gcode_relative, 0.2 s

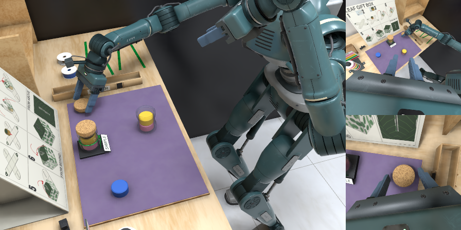R 688 -95 896, 47 17 -87, 36 -93 1, 75. L 390 262 1293, 48 -57 -66, -76 -65 0, 30. Base. Camera 659 910 1714, -20 -71 -68, -95 30 -3

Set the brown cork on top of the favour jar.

T1 G91 G1 X0.3 Y-0.5 Z-0.3 A0.0 B0.0 C0.0 S35.0
